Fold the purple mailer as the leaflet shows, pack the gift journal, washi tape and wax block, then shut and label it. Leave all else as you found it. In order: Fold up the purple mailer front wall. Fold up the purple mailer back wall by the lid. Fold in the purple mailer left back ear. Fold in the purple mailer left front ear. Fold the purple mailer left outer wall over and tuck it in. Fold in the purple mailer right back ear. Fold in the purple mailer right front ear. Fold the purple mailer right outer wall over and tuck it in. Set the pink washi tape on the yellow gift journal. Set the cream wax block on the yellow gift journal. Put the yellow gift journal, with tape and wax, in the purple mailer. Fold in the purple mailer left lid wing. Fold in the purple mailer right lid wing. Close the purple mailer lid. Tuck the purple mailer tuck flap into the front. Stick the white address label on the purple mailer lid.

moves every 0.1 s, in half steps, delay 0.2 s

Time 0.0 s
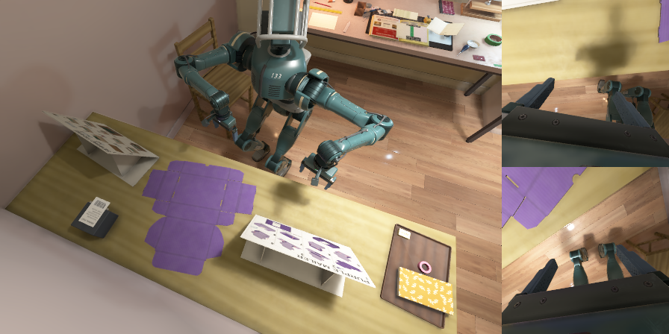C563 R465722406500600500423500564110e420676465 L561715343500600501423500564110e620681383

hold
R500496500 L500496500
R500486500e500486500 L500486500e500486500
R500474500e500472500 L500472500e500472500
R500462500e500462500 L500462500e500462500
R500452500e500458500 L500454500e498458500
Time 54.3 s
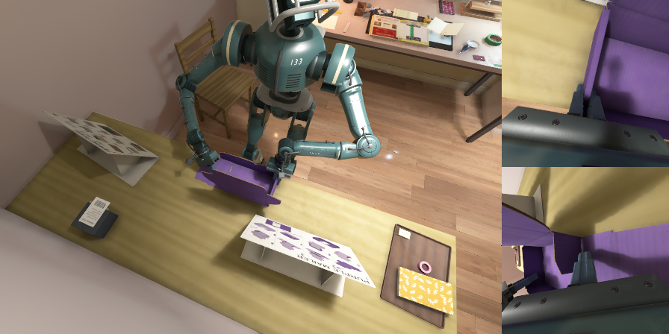C563 R454748360543568440423562515000e415700464 L525745352489595471407501536009e605686363

R487502613531494509500
R499508615533494509500
R518512610539492508500
R548514575541492507500
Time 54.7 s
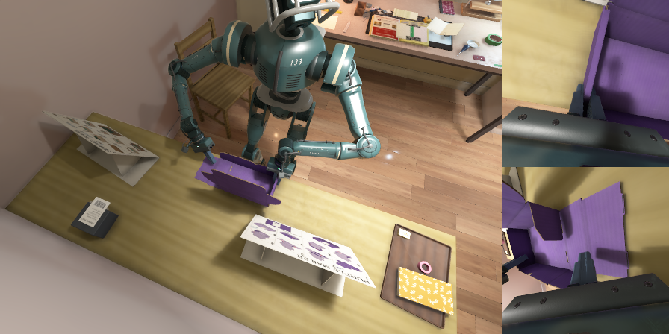C563 R449747384543580457420556524000e408690476 L525745352489595471407501536009e605686363

R580512519536494506500
R568508483525496506500
R522500467513498506500
R490498462505500507500
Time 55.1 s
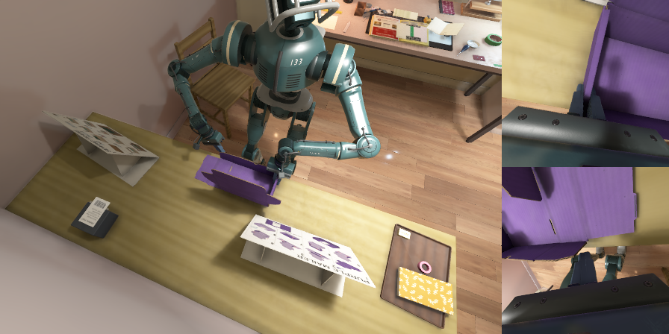C563 R461749395540590481416544533000e408689475 L525745352489595471407501536009e605686363

R484498461504500511500
R489496458506500513500
R498496449508500515500
R513496447507500517500
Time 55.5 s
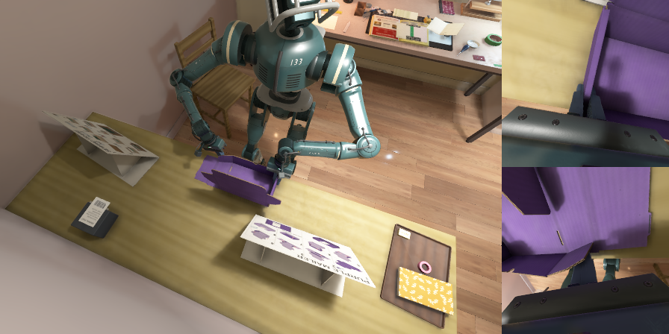C563 R460749387533593487413536535000e411694464 L525745352489595471407501536009e605686363

R524496451506500515500
R535498459504500511500
R544500467503500509500
R552502480
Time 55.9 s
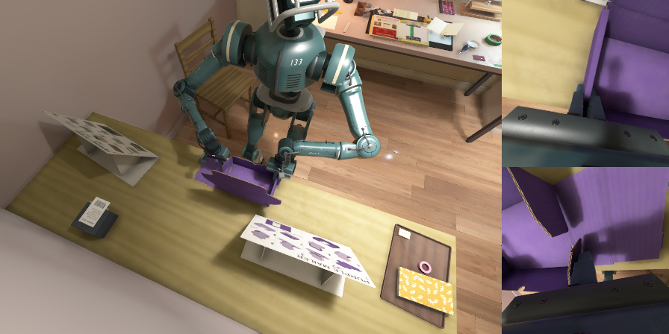C563 R463748376522597491410524536000e416696449 L525745351489595471407501536009e605686363

R556502495
R555504511
R551504525
R537504522
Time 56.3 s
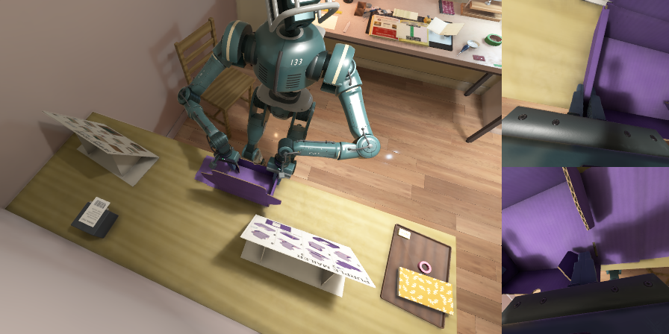C563 R475748374519598492409521536000e422698440 L525745351489595471407501536009e605686363

hold
R487502494
R458498475
R437496475e479478507
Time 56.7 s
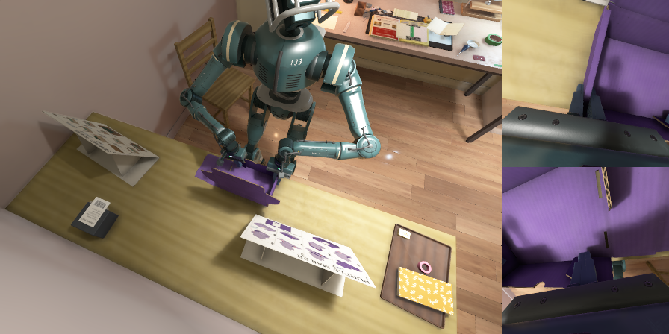C563 R481749377519598492409521536000e424700440 L525745352489595471407501538009e605686363

R432498495e470476521
R435500516499500496500
R442502535496500489500
R430504531491500482500
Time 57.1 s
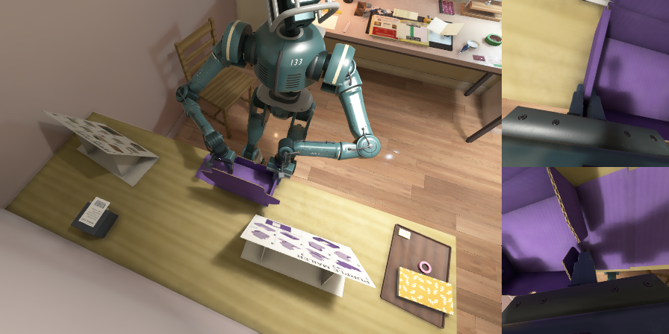C563 R467748374520598492409521536000e420697442 L525745352489595471407501537009e605686363

R403506512485500477500
R387506500482500473500
R383502497480502472500
R383504497480502472500
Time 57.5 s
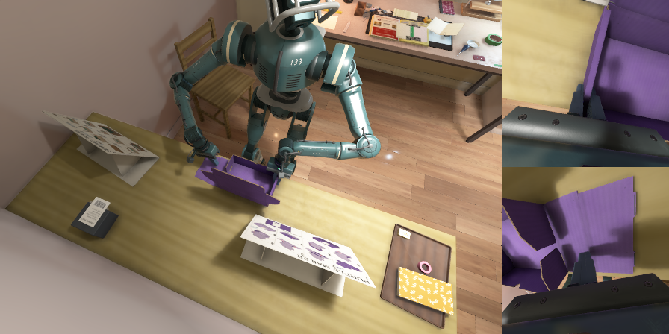C563 R449749379534593484414538534000e412693458 L525745352489595471407500537009e605686363

R385512497480500472500
R417512497485500479500
R464506498
R496502499498500500500
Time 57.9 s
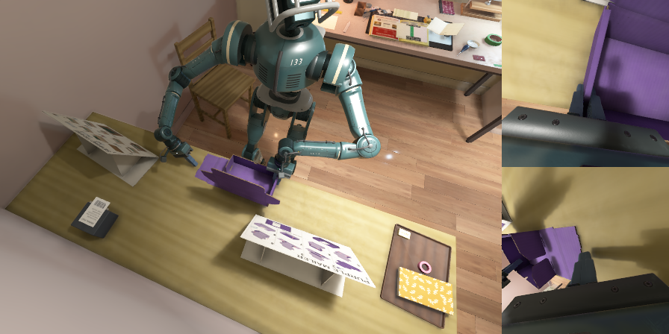C563 R424750379553580471425560528000e409692467 L525745352489595471407501537009e605686363

hold
hold
L502512500503498505500
L504512501507498509500
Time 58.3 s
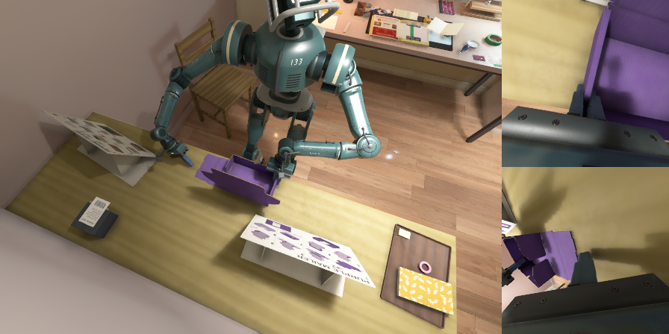C563 R422750379554578469426562527000e410692466 L525745352489595471407501537009e605686363

L504512499508498513500
L504512499508498515500
R513502494497500493500 L504512499506498511500
R536504488493500483500
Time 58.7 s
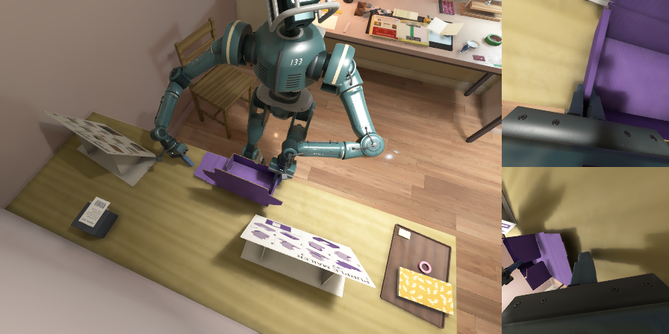C563 R422750379554578469426562527000e410692466 L525745351482595474407492537009e609686364

R551504484492500476500
R554502482490500476500
R536482488494500489500
R509452497503500509500e480470511 L500512500500498498500
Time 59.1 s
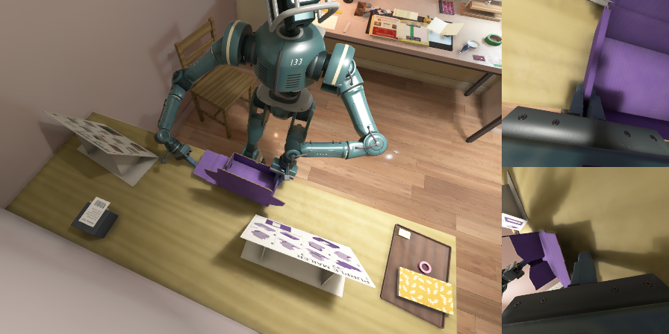C563 R430751376564569465435572523000e412696466 L526745351479594475408489537009e612686366

R498440500502502512500 L500512502499498494500e487498494
R507454495496502501500 L498512502498498489500
R522464487491502492500 L498512502496498487500
R535464484487502490500 L498512502496498487500
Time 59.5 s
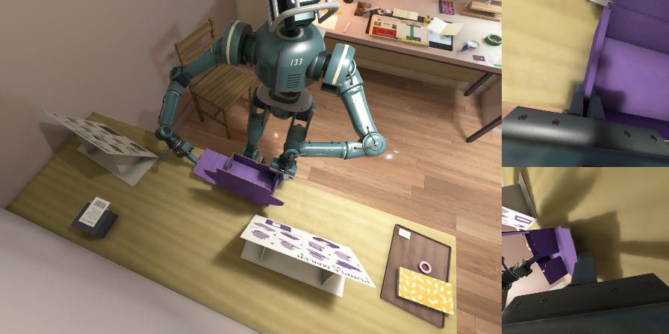C563 R433741375562570464433571523000e410692468 L525745351481595474407492537009e611685365

R546460481489504492500 L498512502497498491500
R552456478490504498500
R557460475491504503500
R561468474491504503500
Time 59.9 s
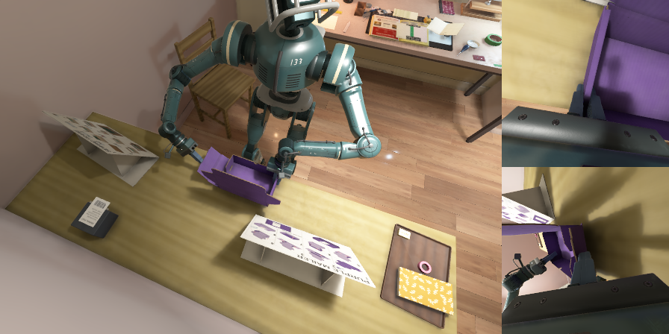C563 R441733372564563457438576519000e409692470 L525745352489595471407500537009e606685363

R557480475491504503500
R551494476495504507518
R544508479498504514500
R540516480498506522536
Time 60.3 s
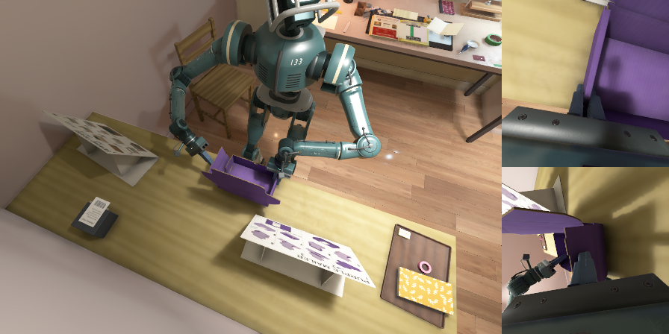C563 R454727366561562450436575516000e410693468 L525745352489595471407500537009e605685363

R534522481501510531500
R529526484502512537534
R520528489501512541500
R515530492501512543527
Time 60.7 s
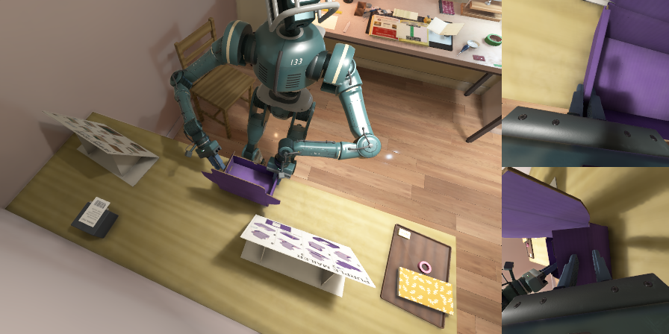C563 R462730362544572447424561520031e411694462 L525745352489595471407500537009e605685363

R511528496503512543500
R506528499503514543514
R504526501503514545500
R502522502503514545500
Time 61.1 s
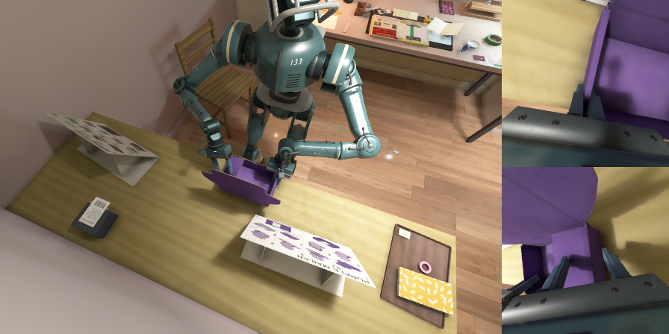C563 R465735361514582444410534528066e415697454 L525745352489595471407500537009e605685363

R497522504502512537500
R495526503502508527490
R495528503503506521500
R495526503505506519482
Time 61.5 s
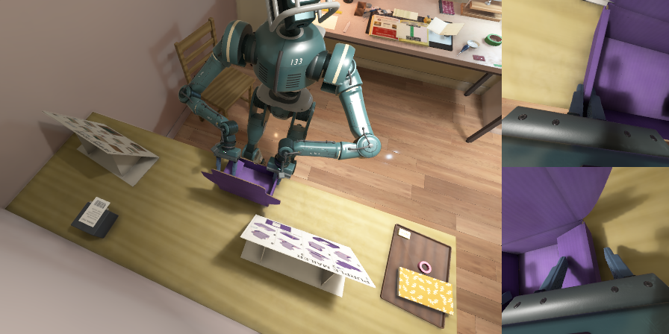C563 R466739362485581443407508536068e422701446 L525745352489595471407500537009e605685363

R493524503507506517500
R489520504508506515470
R491518503506504511500e508500487
R492518501503502507461e503498492
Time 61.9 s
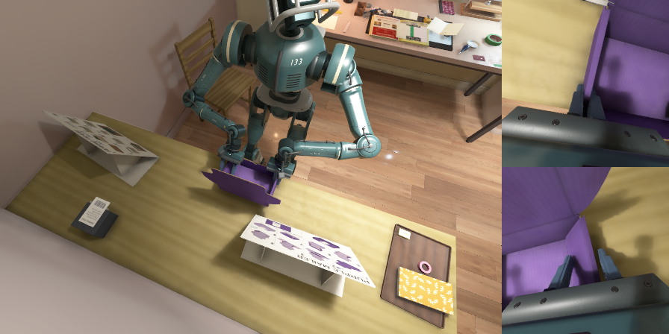C563 R465743362472579446409495540043e426704443 L525745352489595471407500537009e605685363

R494514499500498498500
R494510501496496487500
R493510503495494481500
R489510504495496483500
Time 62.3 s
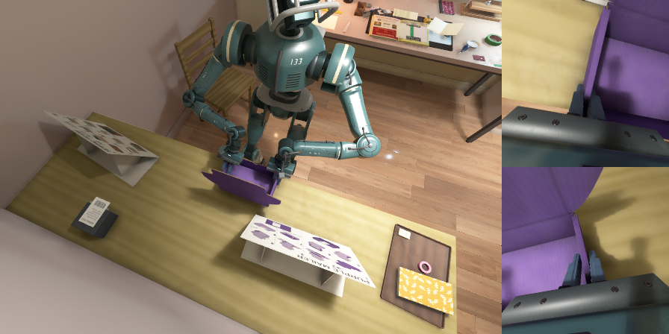C563 R464745362472579445408494540011e426704442 L525745351489595471407501537009e605685363

hold
R487510504502502500500
R491510503504502503500
R494512499504502503500
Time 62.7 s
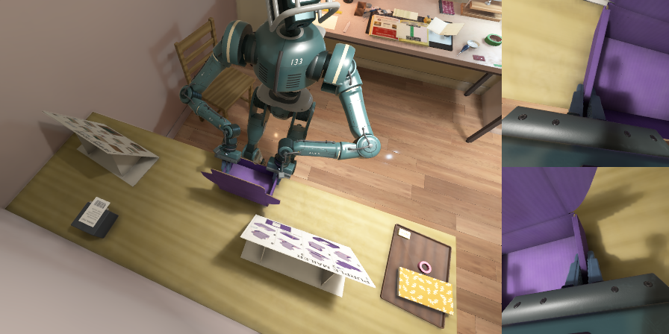C563 R463745363479579442407503537009e422703448 L524745352489595471407500537009e605685363

R496512499
hold
hold
R496518499502502498506
R498526500
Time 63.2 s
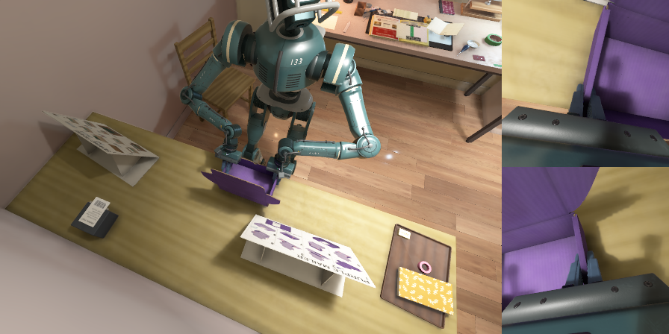C563 R463745363477579443407500537009e423703447 L524745352489595471407500537009e605685363

R498532498
R500534500502502498506
R500534500
R500536500
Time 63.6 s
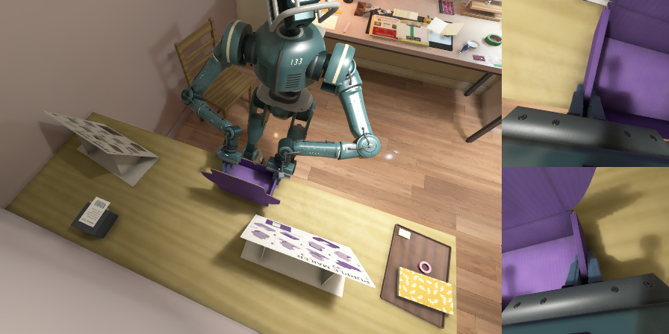C563 R463747363477579443407500538010e423704447 L524745352489595471407500537009e605685363

R500536500
R500540500
R500540500500500500506
R500538498500500500500
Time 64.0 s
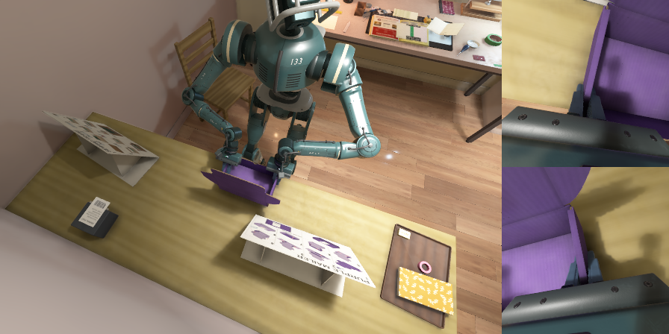C563 R463749363477580444408500538010e424705447 L524745352489595471407500537009e605685363

hold
R498536498
hold
hold
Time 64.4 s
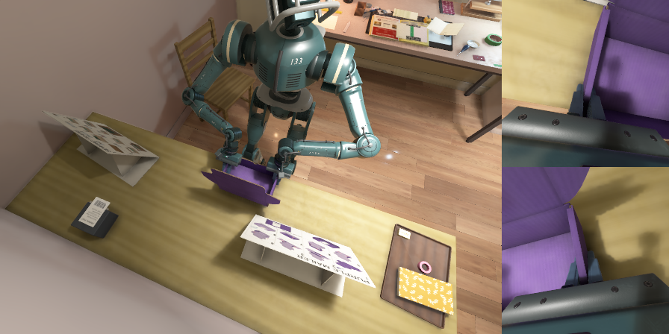C563 R463750363477581445408500538010e424705447 L524745352489595471407500537009e605685363

hold
R498534498498500502490 L502510498502498498510
R498526498 L502510498502498498506
R498518498 L501508496498498502500
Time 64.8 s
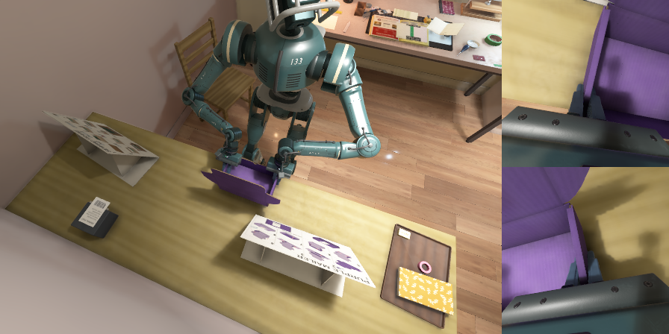C563 R463750363477581445408500538010e424705446 L524745352489595471407500537009e605685363

R498516498 L493502483489500506500
L487500469480502509500
R501514496 L484500463474502510500
L482500461474502512500
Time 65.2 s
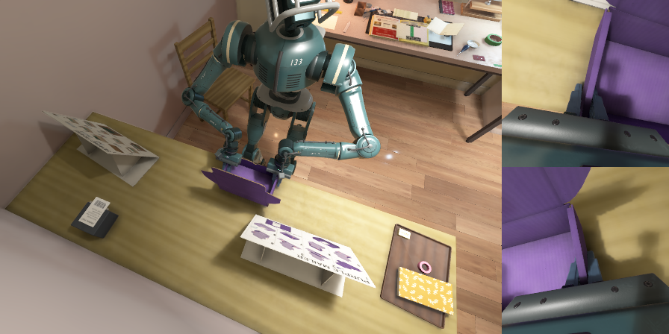C563 R463750363477581446408499538009e424705446 L524747349487593466407500536015e605686363

L484498461474502512500
L485498465474502508500
L489502478480498497500
L495506493488494486485
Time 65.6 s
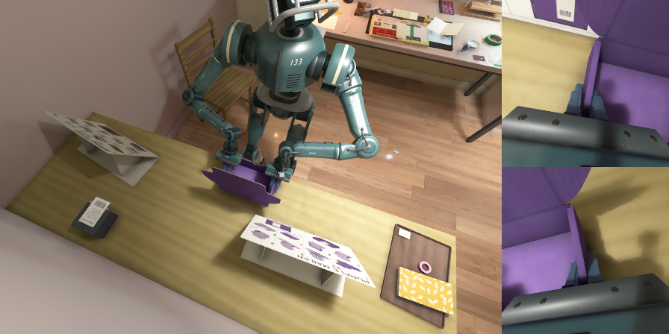C563 R463750363477581446408499538009e424705446 L521746341479583448407500538015e606688364

L498504500497498495500
L500502500504504511500e522490502
L502502498509506518500
L507502497508506515500
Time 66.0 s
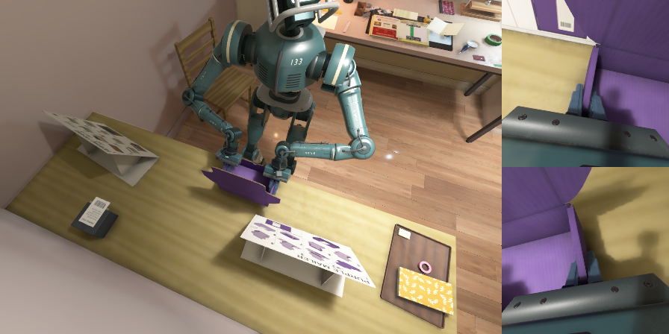C563 R463750363477581446407499538009e424705446 L520746339481580443407505537010e603690364

L506500499503504507500
L504500499501500496500
L500502500501500496500
L498504502500502498500
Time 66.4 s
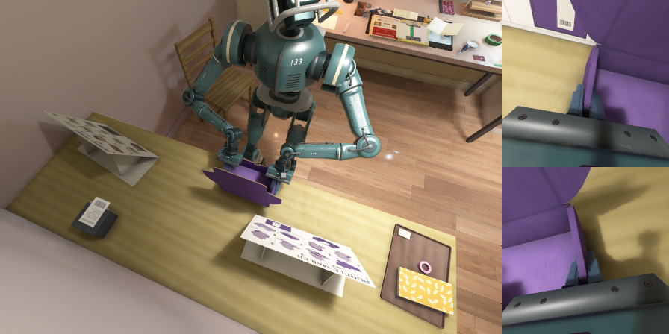C563 R464750363478581446407500538009e425705446 L520746339476580444408499538009e608688365

hold
hold
R492514499 L500510502502502500506
L500518502
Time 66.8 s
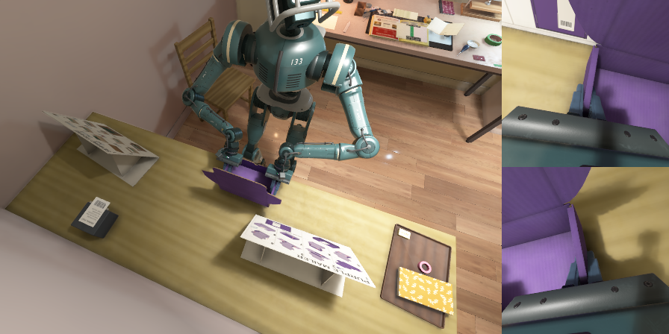C563 R464750363478581446407500538009e425705446 L520746339477580444407500538009e606688365

L502524502
L502530500502500498506
L502534500
L502534500
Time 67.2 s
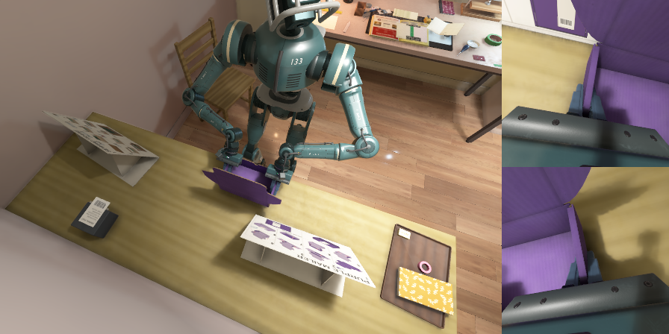C563 R464750363478581446407500538009e425705446 L521748339477580444407500538010e606689365

L502536500
L502542498498502500500
hold
L502540498
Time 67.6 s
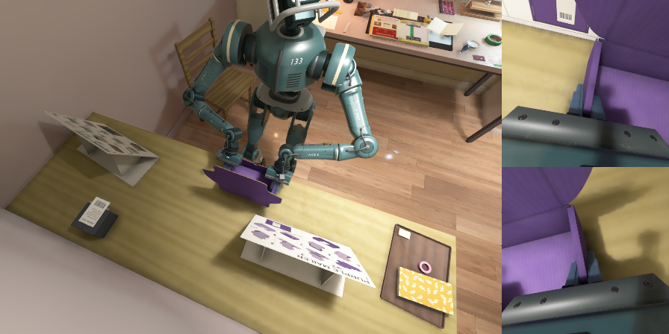C563 R464750363478581446407500538009e425705446 L521750339478581445407500538010e606690365

hold
hold
R490518498495502505513 L503534496494500497512
R490524498496504510515 L503530496493498495515
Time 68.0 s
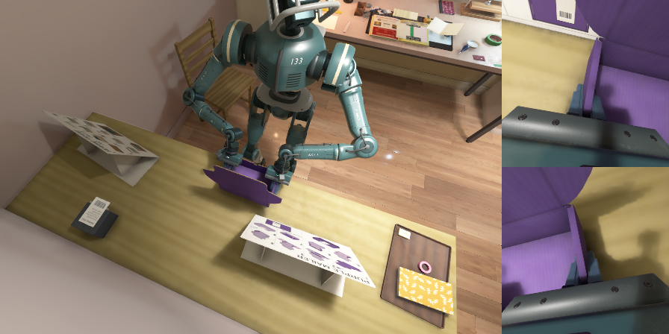C563 R464750363478581446408500538009e425705446 L521750339478581446407500538010e606690365

R490528500500506514500 L505532497490496488500
R489532502505506519500e515508484 L503534496488494486500
L500534498489496490500
R496528497 L496530497
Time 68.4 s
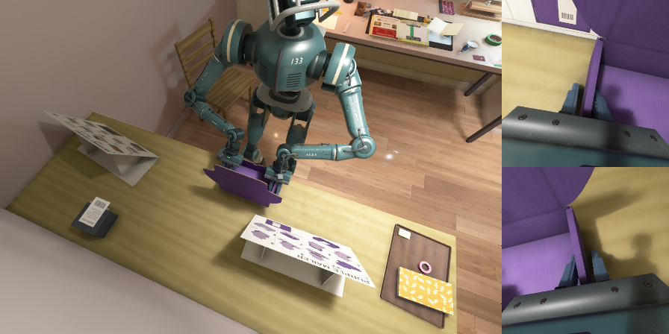C563 R463750363471580448409493540024e426705445 L522750339485581444407508537024e604690365

R498510498496502501500 L494514499494498501500e494504501
R500488498494502499500 L494490501495498505500e504496499
R503456505491500494503 L499458508494498509500e515486496
R508428515491498492500 L505430517496500512500e525474496
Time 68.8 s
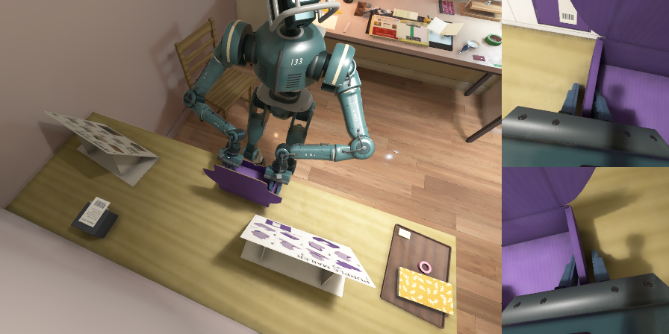C563 R463749363470581450409491540024e426705443 L522750339485582444408509537024e603690364

R511420522493496493500 L508420524500502510500
R510430528497496491500 L514428516503502507504
R505448554513496484500 L546446493512506500500
R502466584528496478507 L582466471522508491512
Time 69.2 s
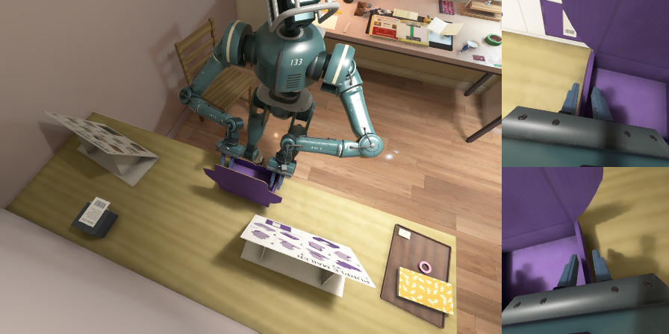C563 R465734367476580445408499539027e422702445 L523735343479581445407502538024e607685364

R500478599534496477500e465474541 L600490458526510488500
R497488603536496476505e464472549 L603510456526508488510
R495492603536496476500e467472555 L604516456524508488500
R495492605536496476500e470470560 L604516458523508485510
